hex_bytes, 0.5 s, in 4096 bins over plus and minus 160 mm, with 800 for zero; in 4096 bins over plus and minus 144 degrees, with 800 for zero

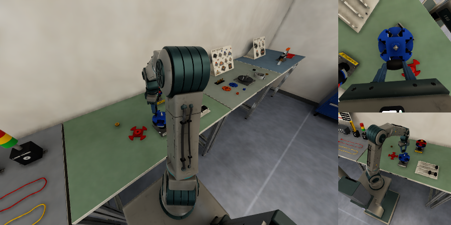R -91 468 537, 0 100 1, -10 1 -99, 43. Base. Camera 634, 0 68 73, 100 0 0

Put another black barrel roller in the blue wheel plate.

7DC8278C880080380EBAB800800800
